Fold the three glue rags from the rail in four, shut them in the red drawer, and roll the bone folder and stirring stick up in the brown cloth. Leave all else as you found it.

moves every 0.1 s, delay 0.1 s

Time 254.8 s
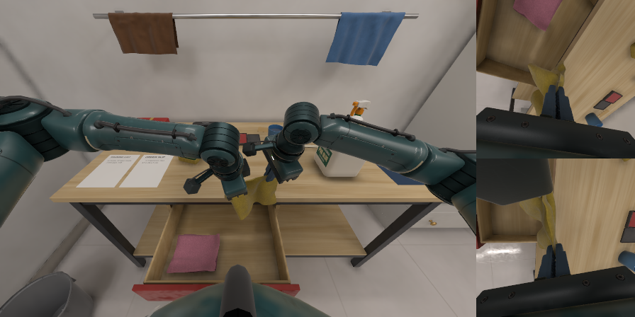C538 R524585333489594533475465590004e602551297 L499588327510591539475464590003e418530306 E500538

R499512487504513505500 L496507497504513505500
R499516489503510504500 L497512498504510504500
R499520491503507503500 L498517498504507503500
R499526493503505503500 L499523498504505503500e503506502
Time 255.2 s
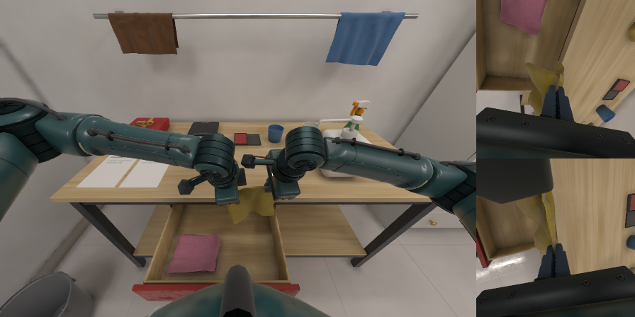C538 R524591328489591541493458591004e603556296 L497592326511590543492458590003e417532306 E500538

R499529495504504502500e503513495 L500527498503505502500
R500525497503504502500e502511495 L500525499503504502500
R500519498502503501500 L499519500502503501500
R500511499 L500511500
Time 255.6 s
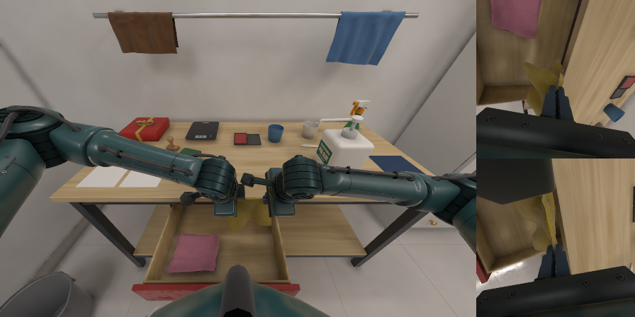C538 R524602326489588546500454589004e604561293 L497602326511588546500453588003e419536307 E500538

hold
hold
hold
hold
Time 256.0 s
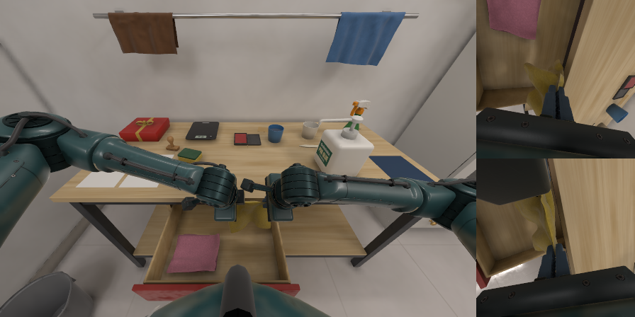C538 R524604326489588546500454589004e604562293 L497604326511588546500453588003e419536307 E500538

hold
hold
hold
R499506501502500501500 L499506501502500500500
